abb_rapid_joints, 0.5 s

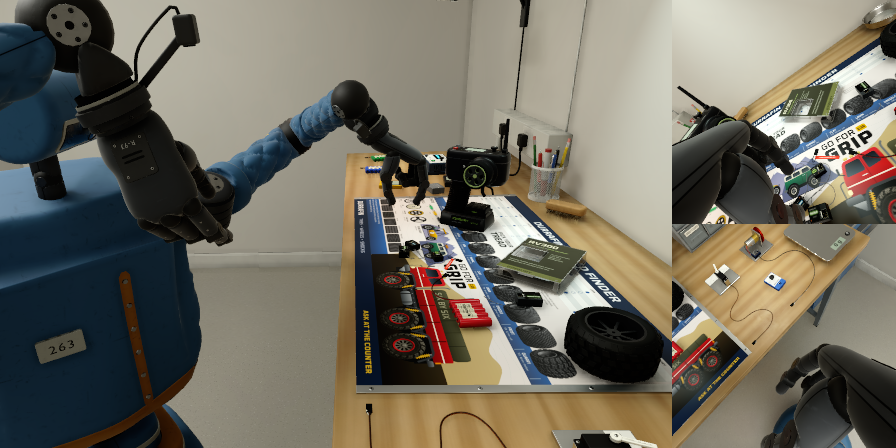R joints 135 10 -77 80 -61 92 -62, 449 92 1157, -40 63 -67, 68 -28 -68, 28, tips 17 15 124, 26 77 125, 6 44 75, -13 41 67. L joints 77 114 -34 124 82 -97 67, 353 560 1038, -1 0 -100, -57 -82 0, 19, tips 17 -21 123, 26 -70 125, 6 -44 75, -13 -40 67. Torso joints 208. Camera 907 -132 1333, -69 63 -37, 68 73 -3
T_ROB_R: MoveAbsJ [135.5,9.6,-76.7,79.8,-61.0,91.7,-61.5], vmax, fine, tool0;
T_ROB_R: g_MoveTo 28.4;
T_ROB_R: Set_thumb [16.6,15.4,123.9];
T_ROB_R: Set_index [26.3,77.2,125.3];
T_ROB_R: Set_middle [5.6,43.6,74.8];
T_ROB_R: Set_ring [-13.1,40.6,67.1];
T_ROB_L: MoveAbsJ [77.0,114.0,-34.0,124.0,81.9,-97.3,66.5], vmax, fine, tool0;
T_ROB_L: g_MoveTo 19.2;
T_ROB_L: Set_thumb [17.2,-21.3,123.5];
T_ROB_L: Set_index [25.6,-70.3,125.1];
T_ROB_L: Set_middle [5.6,-43.8,75.5];
T_ROB_L: Set_ring [-13.1,-40.2,66.9];
Set_torso [207.6];

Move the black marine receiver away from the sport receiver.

T_ROB_R: MoveAbsJ [128.8,13.1,-77.3,82.4,-56.0,85.9,-48.0], vmax, fine, tool0;
T_ROB_R: g_MoveTo 28.1;
T_ROB_R: Set_thumb [17.1,15.1,123.7];
T_ROB_R: Set_index [26.1,76.4,124.7];
T_ROB_R: Set_middle [5.6,43.6,75.3];
T_ROB_R: Set_ring [-13.2,40.6,67.2];
T_ROB_L: MoveAbsJ [73.7,117.3,-45.8,124.9,73.6,-95.0,85.2], vmax, fine, tool0;
T_ROB_L: Set_index [26.3,-70.4,125.1];
T_ROB_L: Set_middle [5.6,-43.9,75.5];
T_ROB_L: Set_ring [-13.1,-40.2,67.2];
